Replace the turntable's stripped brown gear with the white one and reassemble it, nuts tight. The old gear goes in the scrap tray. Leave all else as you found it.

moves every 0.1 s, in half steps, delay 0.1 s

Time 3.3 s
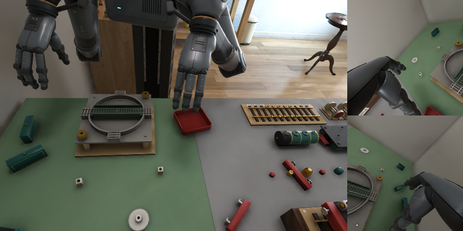C545 R426577359501600500482500402096t517487622i529606624m506607625r482607621e421601433 L513575344499600500518500598096t517513622i529394623m506393625r482393621e563591412

hold
R500494500 L500494500
R500482500e500482500 L500482500e500482500
R500466500e500464502 L500466500e500464500
R500452502e500454498 L500452502e500454498
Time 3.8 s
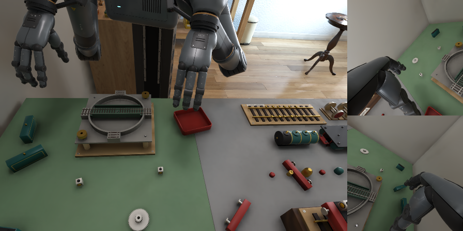C545 R426574359501600500482500402096t517487622i529606624m506607625r482607621e421600433 L513572344499600500518500598096t517513622i529394623m506393625r482393621e563589411

R500446502e501454492 L500446502e497454492
R500450500e502456494 L500450500e498456494
R500460498e500458500 L500460498e500458500
R500468500e499462508 L500468500e503462508
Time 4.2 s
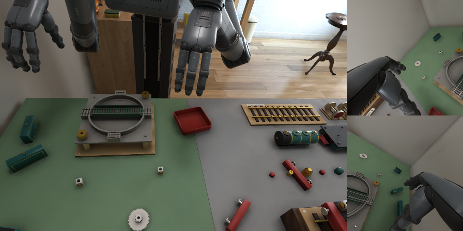C545 R426564359501600500482500402096t517487622i529606624m506607625r482607621e421590432 L513561344499600500518500598096t517513622i529394623m506393625r482393621e562579410

R500480502e499472512 L500480502e503472512
hold
hold
R500502498
